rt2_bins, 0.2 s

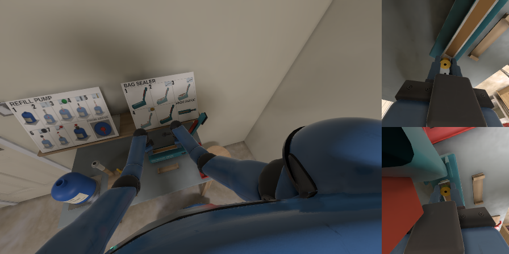R 577 -111 112, 0 0 -100, -98 19 0, 25. L 592 99 112, 0 0 -100, -96 -27 0, 26. Base. Camera 99 -26 968, 56 -21 -80, -35 -94 0

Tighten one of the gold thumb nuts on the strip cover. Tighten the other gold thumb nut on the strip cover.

0 128 129 128 128 128 119 146 128 128 128 128 128 119 145 128 128 128
